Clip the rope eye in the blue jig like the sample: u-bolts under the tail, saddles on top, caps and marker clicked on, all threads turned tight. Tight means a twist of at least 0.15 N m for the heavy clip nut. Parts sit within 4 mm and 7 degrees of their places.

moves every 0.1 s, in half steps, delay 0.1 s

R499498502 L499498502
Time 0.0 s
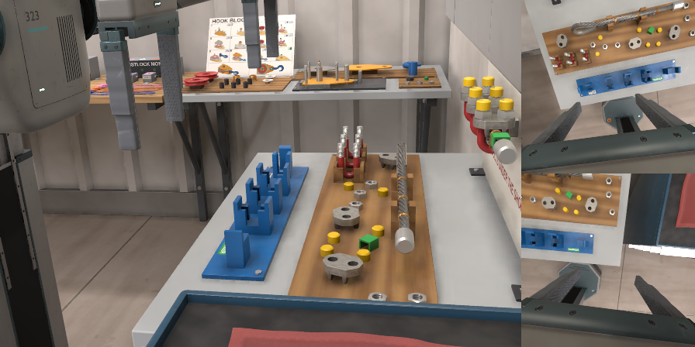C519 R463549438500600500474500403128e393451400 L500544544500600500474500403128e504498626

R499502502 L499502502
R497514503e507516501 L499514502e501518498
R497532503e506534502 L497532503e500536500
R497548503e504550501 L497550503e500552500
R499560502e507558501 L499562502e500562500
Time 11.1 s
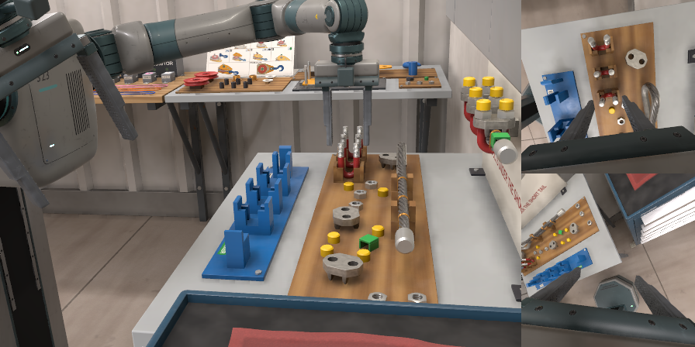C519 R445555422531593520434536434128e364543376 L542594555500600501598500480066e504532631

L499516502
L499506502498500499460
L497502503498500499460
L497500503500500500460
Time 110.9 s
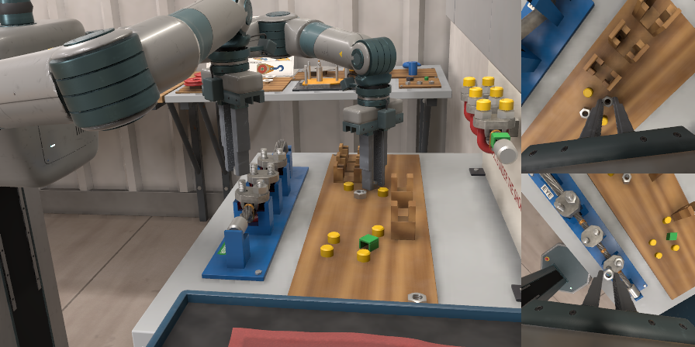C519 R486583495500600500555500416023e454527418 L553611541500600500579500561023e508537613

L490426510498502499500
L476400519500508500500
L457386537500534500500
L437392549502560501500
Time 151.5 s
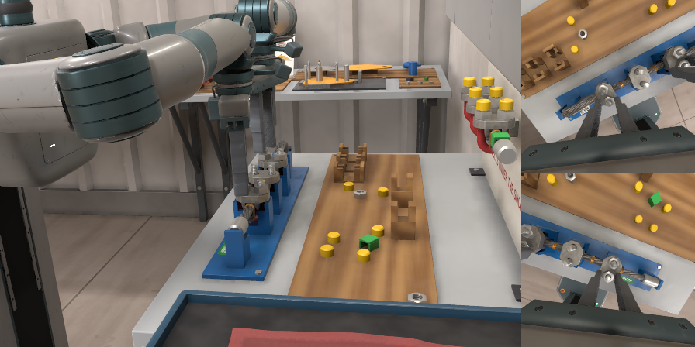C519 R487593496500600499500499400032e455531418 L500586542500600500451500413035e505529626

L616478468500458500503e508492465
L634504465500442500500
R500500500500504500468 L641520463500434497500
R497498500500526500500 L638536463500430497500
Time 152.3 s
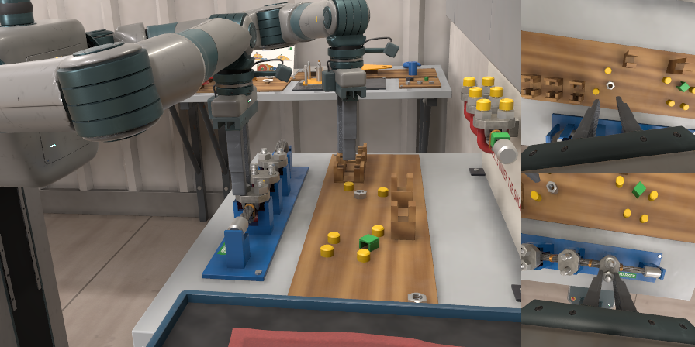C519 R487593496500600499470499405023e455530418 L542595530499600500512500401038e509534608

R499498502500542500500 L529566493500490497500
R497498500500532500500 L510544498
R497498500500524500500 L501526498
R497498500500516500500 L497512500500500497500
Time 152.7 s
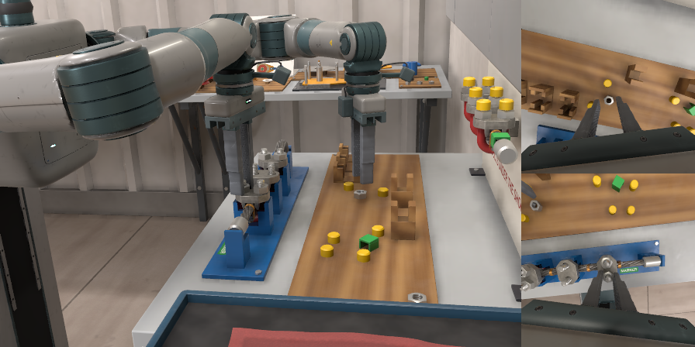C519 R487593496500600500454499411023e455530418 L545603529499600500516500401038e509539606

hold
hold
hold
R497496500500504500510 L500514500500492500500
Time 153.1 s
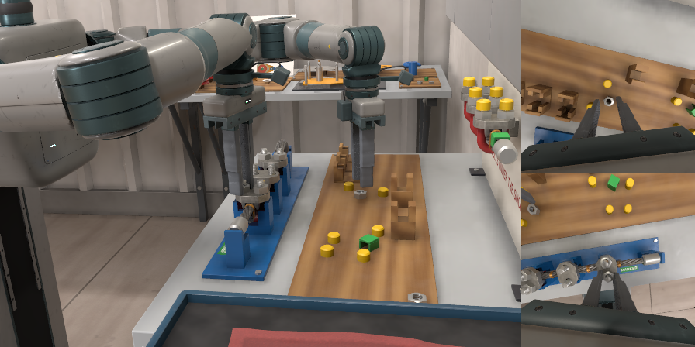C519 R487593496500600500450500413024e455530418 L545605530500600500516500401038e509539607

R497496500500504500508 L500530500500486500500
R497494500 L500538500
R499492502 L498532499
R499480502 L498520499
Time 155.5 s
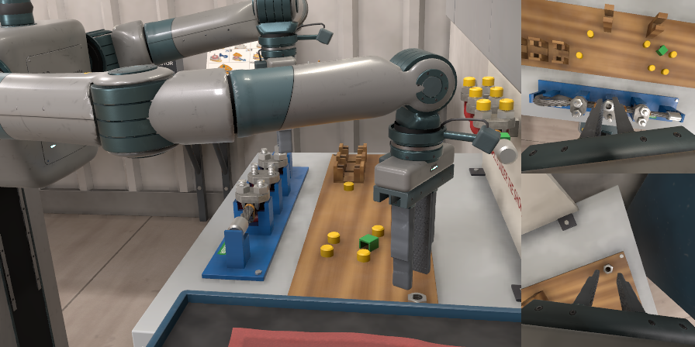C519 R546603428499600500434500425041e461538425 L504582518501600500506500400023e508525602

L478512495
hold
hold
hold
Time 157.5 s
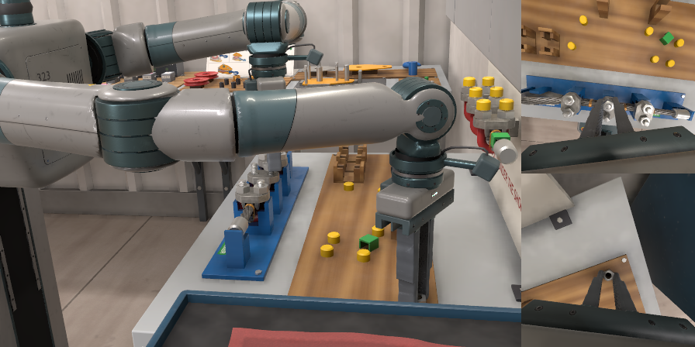C519 R546611428500600500435500424023e461542425 L502590518500600500505500400023e509530602

L496502499501572498500
L497502497501598498500e502510491
R497494500 L497502497500608500500
R496480502 L496502499500610500500
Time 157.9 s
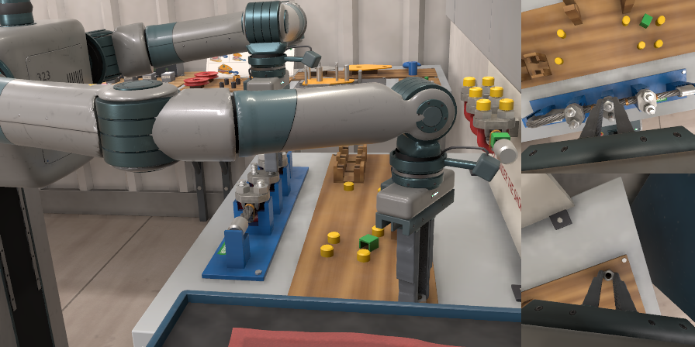C519 R547611428500600500435500424023e461542425 L502590517500600500466500406023e509531601

R497464503 L494502498500612500500
R497448503 L493502499501612498500
R497444503 L493502499501606498500
R499458502 L494502501501574498500
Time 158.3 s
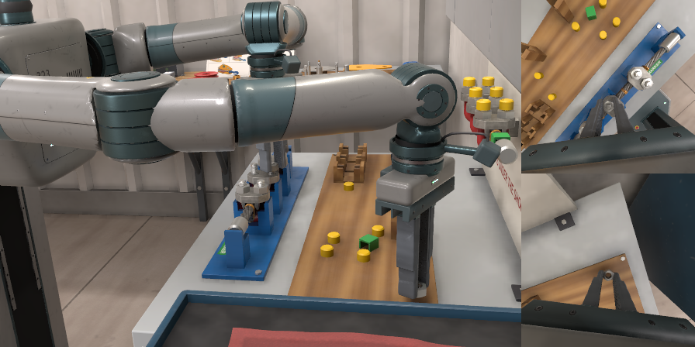C519 R547604428500600500435500424023e461538425 L501590516500600500412500453023e509533600

R496476502 L496502502500540500500
hold
hold
hold
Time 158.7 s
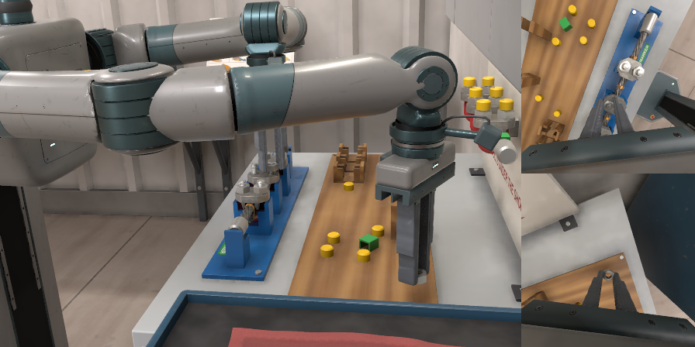C519 R546602428500600500435500424023e461537426 L501590516500600500405500468023e509534600

R499498502 L499502504500454500510e499492502
L501502506500408500509
L503500505500372500500
L503496505500362500500
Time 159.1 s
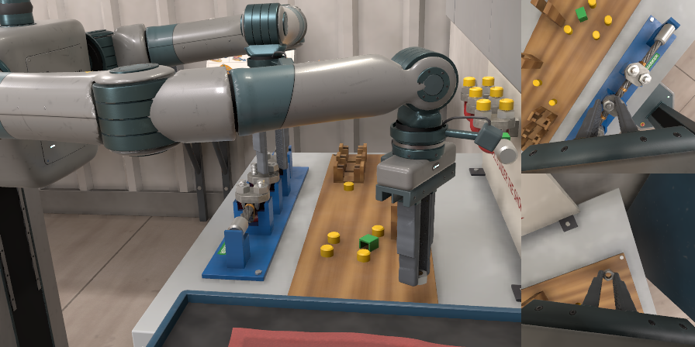C519 R547602428500600500435500424023e461537426 L501591517500600500426500433032e509532601

L502496507500360500500
L501498508500360500500
L498498509500360500500
L498498509500358500500e498484509
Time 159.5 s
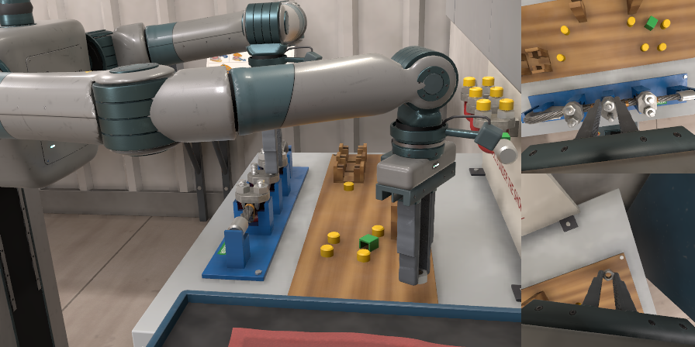C519 R547602428500600500435500424023e461537426 L502591518500600500500500400032e509530602

L496498507500358500500
L495498506500366500500
L493498505500406500500
L496498502498458499468
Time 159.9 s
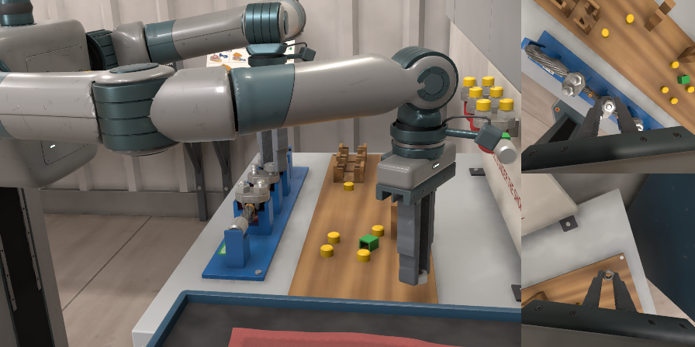C519 R547602428500600500435500424023e461537426 L501591519500600501570500428032e508527603

L500498500498530499500
L501500498500588500500
L501500496500624500500
L501500496500638500500e502514494
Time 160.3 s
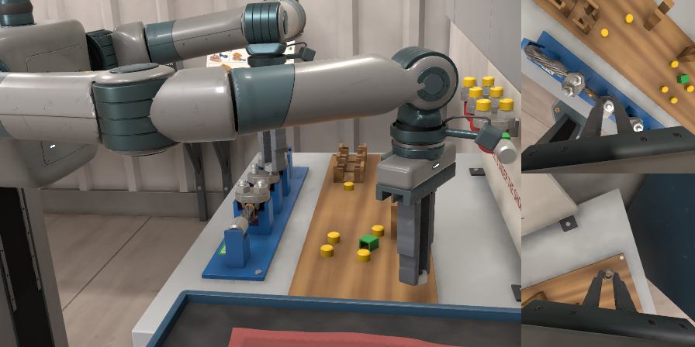C519 R547602428500600500435500424023e461537426 L502591518500600500550500413023e508528603

L498500496500640500500
L497500495500642500500
L495500496500642500500
L495500496500642500500
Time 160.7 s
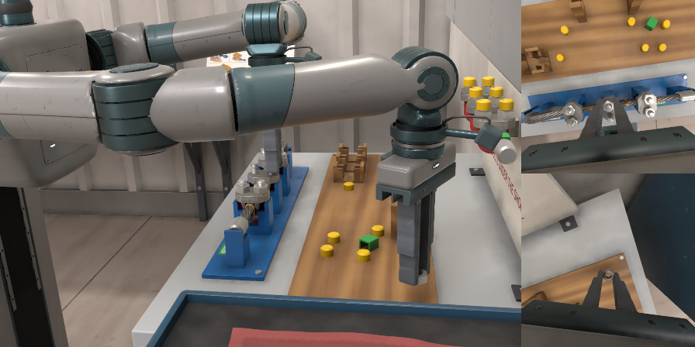C519 R547602428500600500435500424023e461537426 L502591517501600500459500409023e509531601

L494500498500640500500
L493500499500632500500
L494498501501594498500
L496498502503542500510
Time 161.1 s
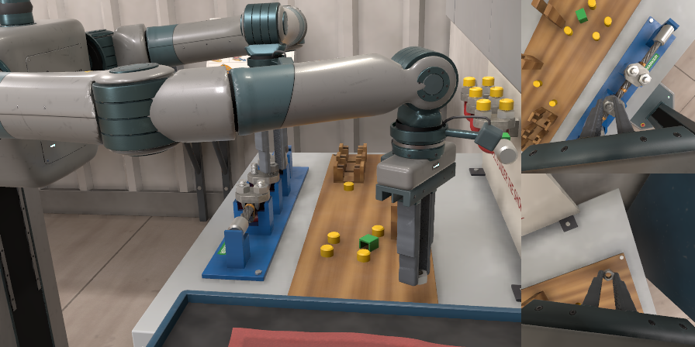C519 R547602428500600500435500424023e461537426 L501591516500600499408500462023e509534601

L499498504502470501509
L502498504500412500500e499488502
L503498505500376500500
L503498505500364500500
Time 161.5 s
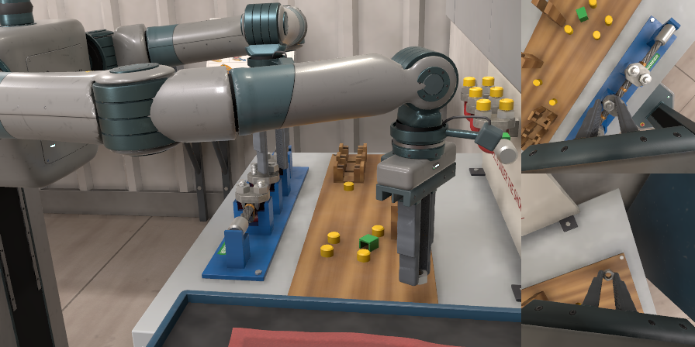C519 R547602428500600500435500424023e461537426 L501591517500600500426500432032e509532601

L501498506500360500500
L499498507500360500500
L498498509500358500500
L498498509498360499500e498484509
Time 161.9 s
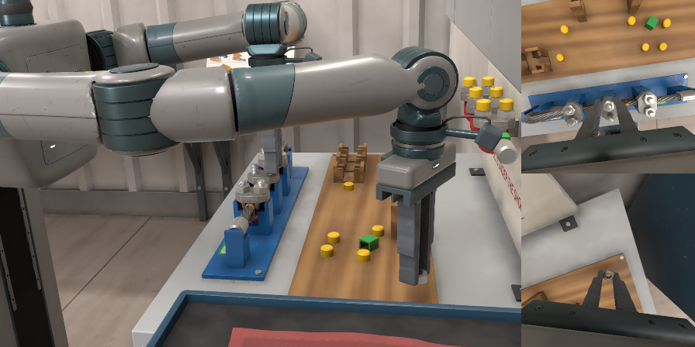C519 R547602428500600500435500424023e461537426 L502591518500600500500500400032e509530602

L496498507498360499500
L495498506497366500500
L495498506499404502500
L497498503499458502468
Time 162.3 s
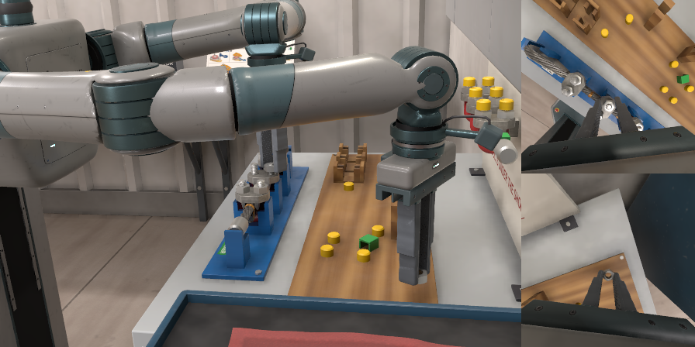C519 R547602428500600500435500424023e461537426 L501591519500600500570500428032e508528603

L500498500500530500500
L500500497500588500500
L501500496500624500500
L499500494500638500500e502514491
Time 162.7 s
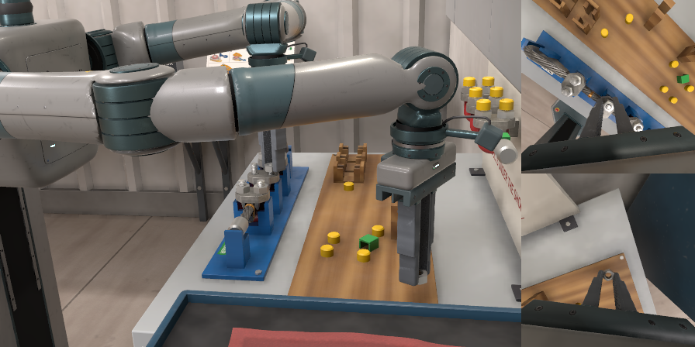C519 R547602428500600500435500424023e461537426 L502591518500600500541500409023e508529603

L498500496500640500500
L497500495500642500500
L495500496500642500500
L494500498500642500500
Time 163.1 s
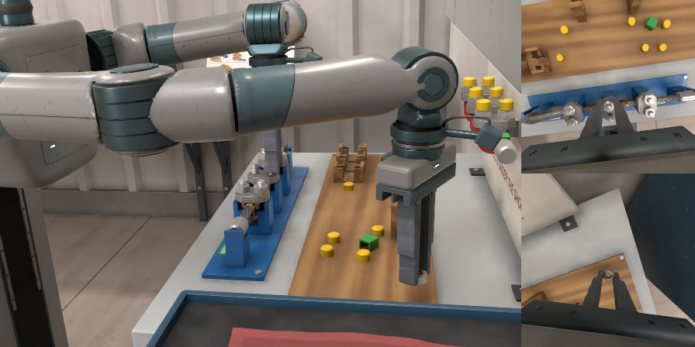C519 R547602428500600500435500424023e461537426 L502591517500600500460500409023e509531601

L493500499500640500500
L493500499501632498500
L494500501501594498500
L496500502501542498510
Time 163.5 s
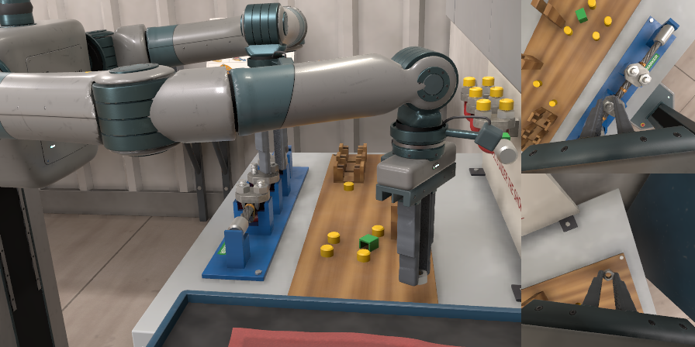C519 R547602428500600500435500424023e461537426 L501591516500600500408500462023e509534600

L499500504500470500509e500496500
L502498504500412500500
L503496505500376500500
L502498507500364500500
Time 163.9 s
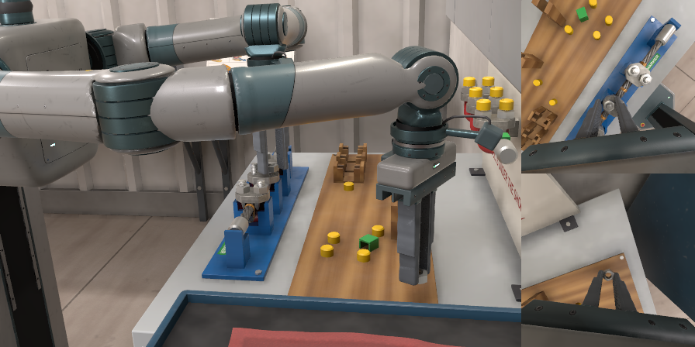C519 R547602428500600500435500424023e461537426 L501591517500600500426500432032e509533601

L502498507500360500500e498484506
L499498507499360502500
L499498507499358502500
L496498507499360502500
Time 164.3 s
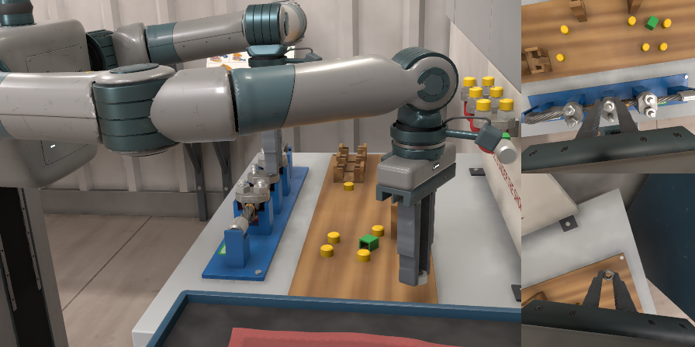C519 R547602428500600500435500424023e461537426 L502591518500600500500500400032e509530602

L496498507500360500500
L494498508500368500500
L495498506500406500500
L497498503500458500468
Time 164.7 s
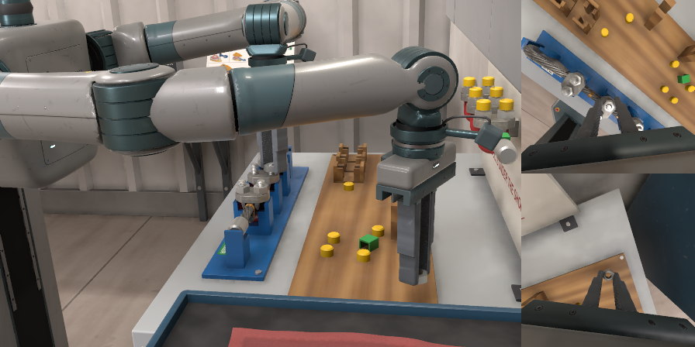C519 R547602428500600500435500424023e461537426 L501591519500600500569500428032e508528603

L500498500500530500500
L503498497500586500500e502510494
L501498496500624500500
L499498494498638499500
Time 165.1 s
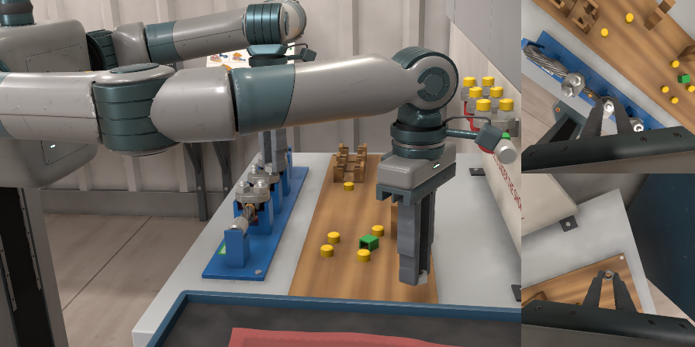C519 R547602428500600500435500424023e461537426 L502591518500600500541500409023e508529602

L497498495498640499500
L497498495500640500500
L495498496500640500500e501510493
R496496502 L495498496500642500500
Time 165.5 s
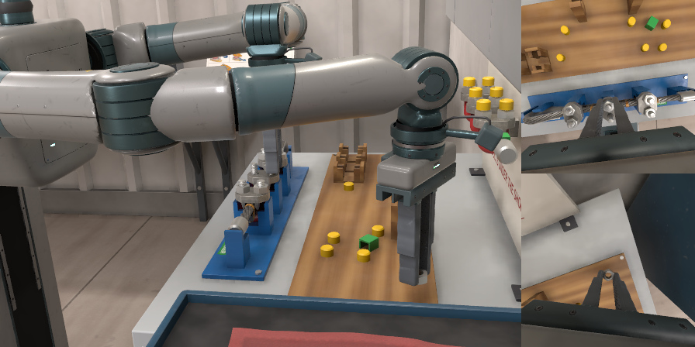C519 R547602428500600500435500424023e461537426 L502591517500600500470500405023e509531602

L493498496500642500500
L493498499500634500500
L494498501500594500500
L496498502500550500500
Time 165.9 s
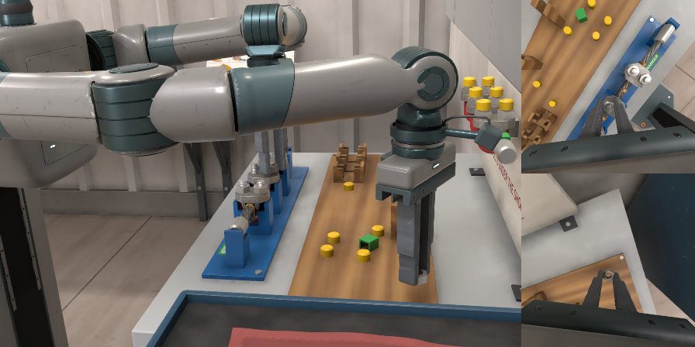C519 R546602428500600500435500424023e461537426 L501591516500600499407500462023e509534601

hold
hold
hold
L499498504502452501510
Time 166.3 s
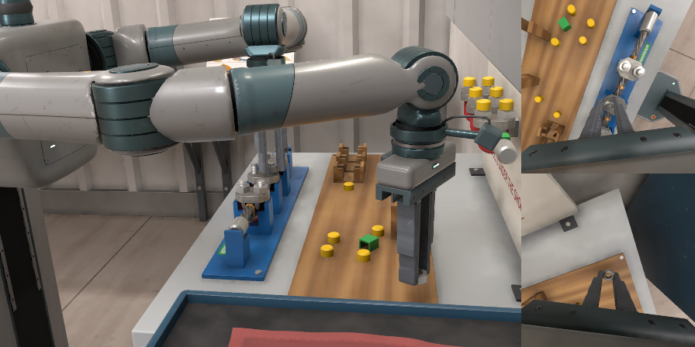C519 R546602428500600500435500424023e461537426 L501591516500600499405500469023e509534601

L501498506502406501509
L502498507502372501500
L503498505500362500500e499488504
L502498507500360500500
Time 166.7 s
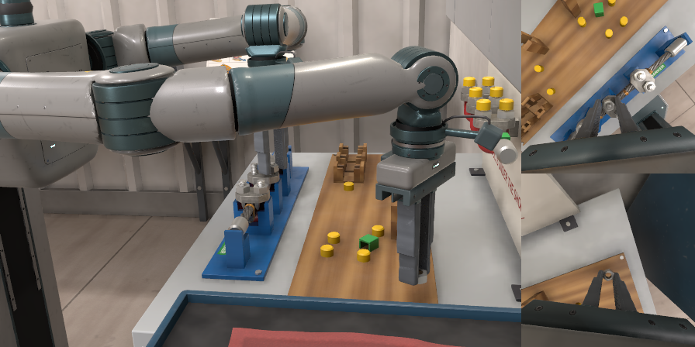C519 R547602428500600500435500424023e461537426 L501591517500600500442500419032e509533601

L501498506500360500500
L498498509500360500500
L498498509500358500500
L496498507498358499500e498486509
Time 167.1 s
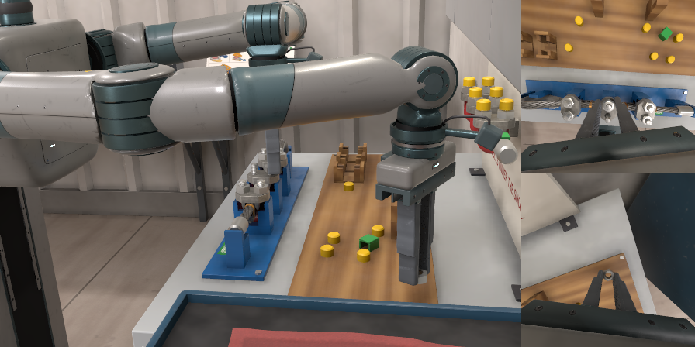C519 R547602428500600500435500424023e461537426 L502591518500600500521500402032e509530602

L495498506498366499500e498484506
L495498506500406500500e498486506
L497498503499458502468
L500498500500530500500
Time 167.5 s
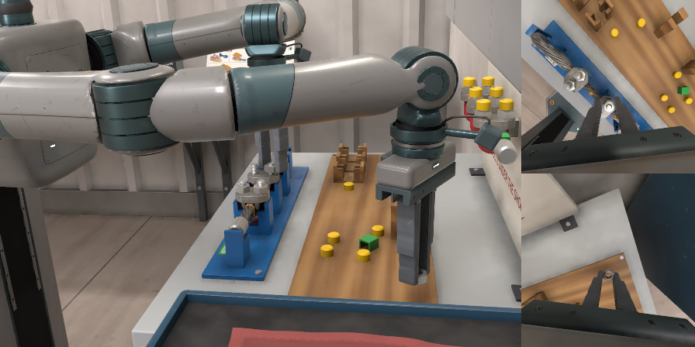C519 R546602428500600500435500424023e461537426 L501591519500600500573500432032e508528603

L501498498500588500500
L501498496500624500500
L499498494500638500500
L497498495500640500500
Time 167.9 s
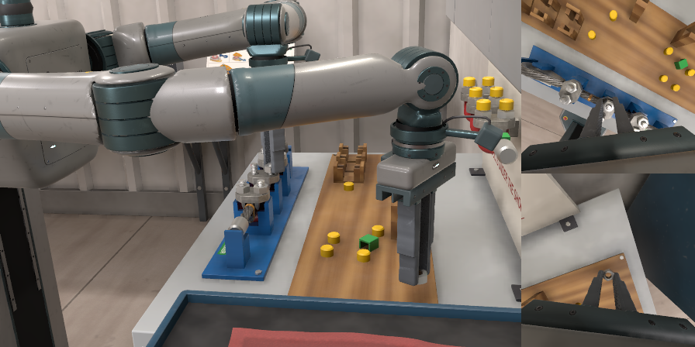C519 R547602428500600500435500424023e461537426 L502591518500600500521500402023e509530602

L497498495500642500500e502512491
L495498496500642500500
L494498498500642500500
L491498498500640500500
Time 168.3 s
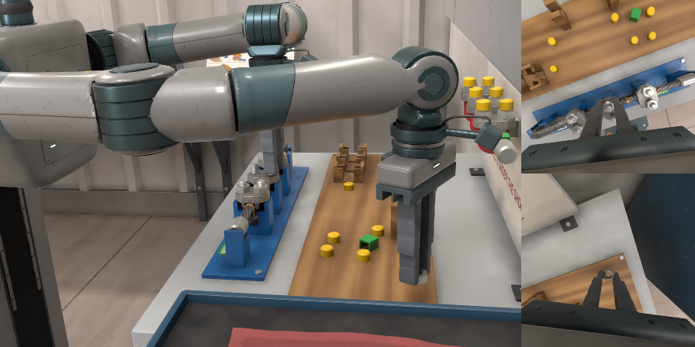C519 R547602428500600500435500424023e461537426 L502591517500600500441500419023e509532601

L493498499501632498500
L494498501501594498500
L496498502500542500510
L499498504502470501509
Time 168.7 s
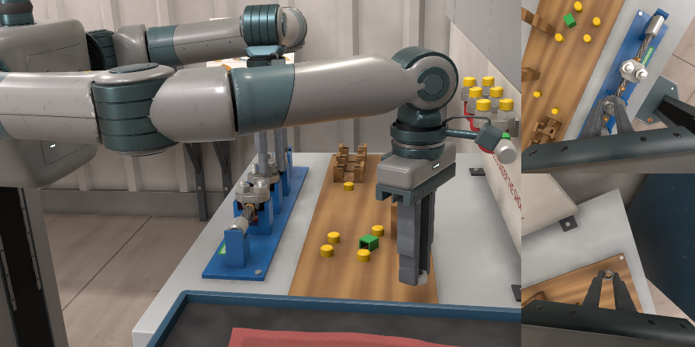C519 R546602428500600500435500424023e461537426 L501591516500600499406500466025e509534600

L501498506502412501500
L503498505500376500500e499486502
L503498505500364500500
L502498507500360500500
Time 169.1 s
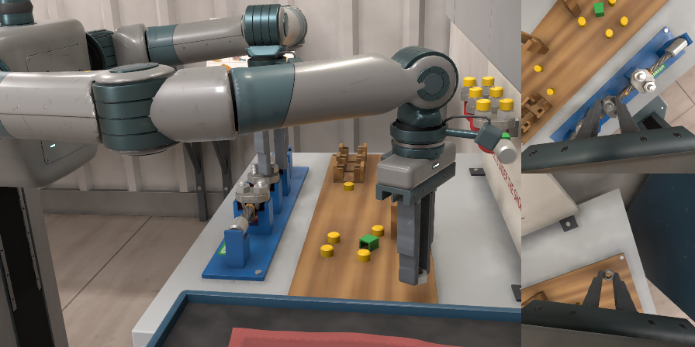C519 R547602428500600500435500424023e461537426 L501591517500600500442500419032e509532601

L499498507500360500500
L498498509500360500500
L498498509500360500500e498486509
L496498507500358500500
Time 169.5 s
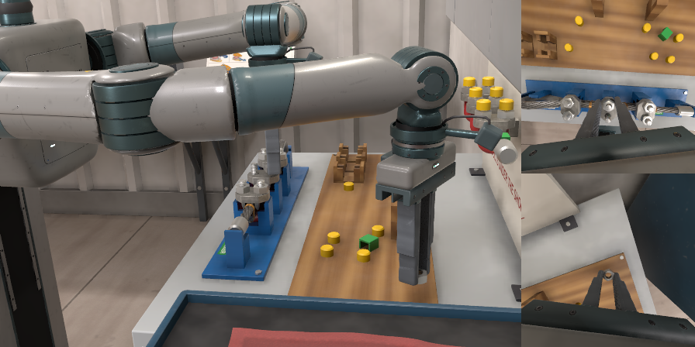C519 R547602428500600500435500424023e461537426 L502591518500600500521500402032e509530602

L495498506498366499500
L495498506498406499500
L497498503498458499468
L500498500499530502500
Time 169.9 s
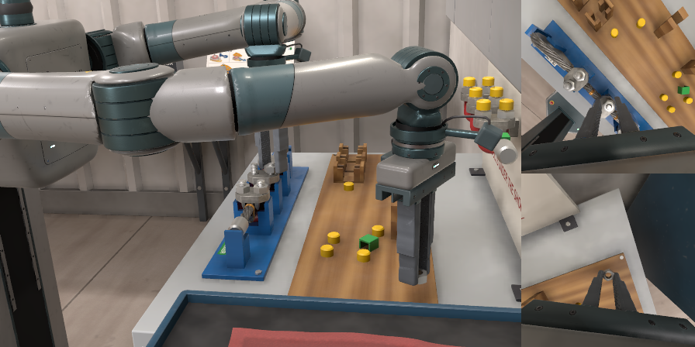C519 R546602428500600500435500424023e461537426 L501591519501600500573499432023e508528603

L500500497500588500500
L501500496500624500500
L499500494500638500500e502514491
L497500495500640500500
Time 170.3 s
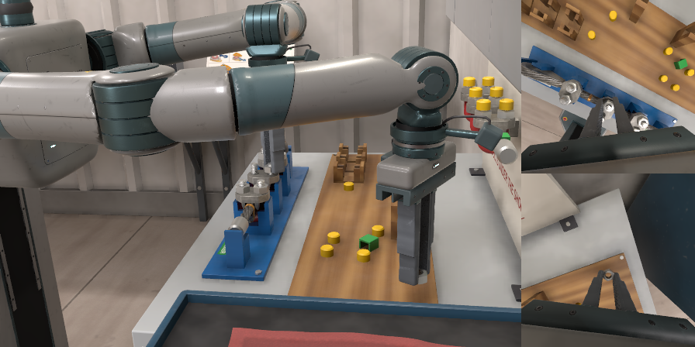C519 R547602428500600500435500424023e461537426 L502591518500600500521500402023e509530602

L497500495500640500500
L495500496500640500500
L494500498502642501500
L491500498501642498500
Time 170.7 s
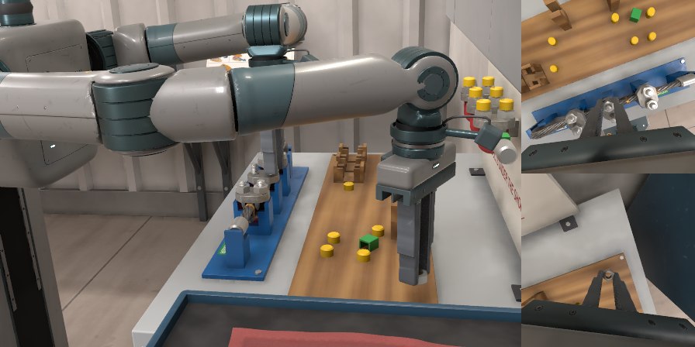C519 R547602428500600500435500424023e461537426 L502591517500600499442500419023e509533601

L493500499501634498500
L494500501501594498500
L496500502502542501510
L499498504502470501509e500494497
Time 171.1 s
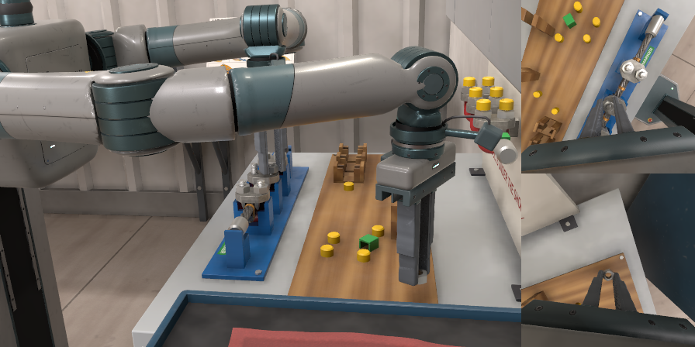C519 R546602428500600500435500424023e461537426 L501592516500600500406500466031e509535600

L501498506500412500500
L503496505500376500500
L502498507500364500500
L502498507500360500500
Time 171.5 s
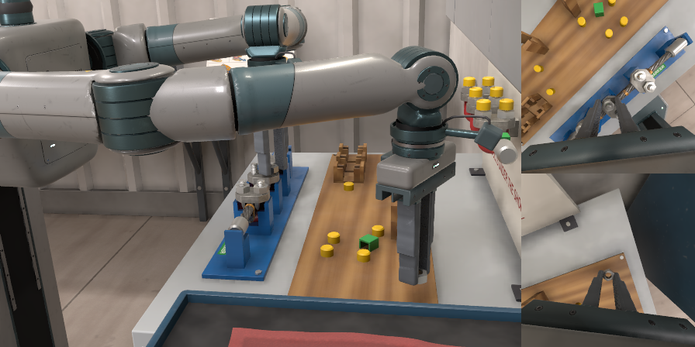C519 R547602428500600500435500424023e461537426 L501592517500600500442500419032e509533601

L501498508500358500500e498484506
L499498507500358500500
L498498509500360500500
L496498507500360500500
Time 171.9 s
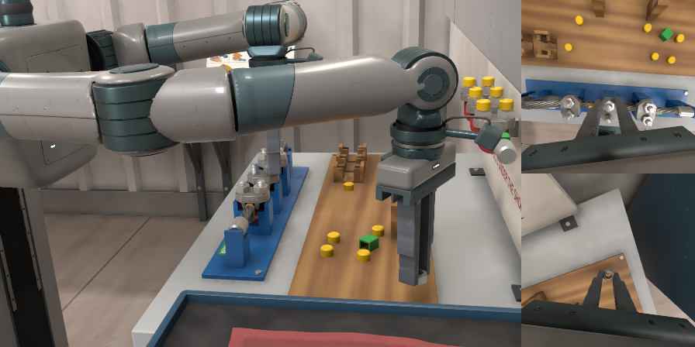C519 R546602428500600500435500424023e461537426 L502592518500600500521500402032e508530602

L495498506500368500500
L496498505498406499500
L496498502498458499468
L499498502500530500500
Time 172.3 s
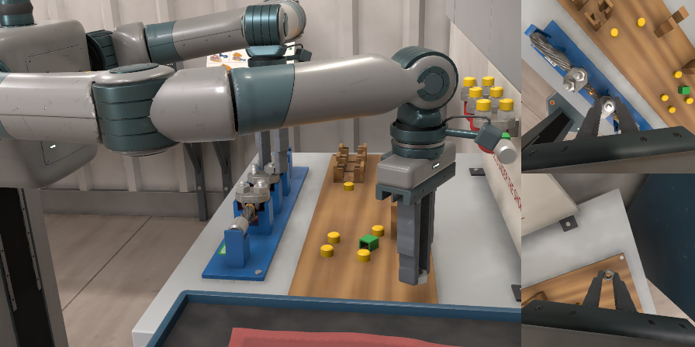C519 R547602428500600500435500424023e461537426 L501592519501600500573500432032e508529603

L500498497500588500500
L501500496500624500500e502514494
L501500496500636500500
L498500496500640500500
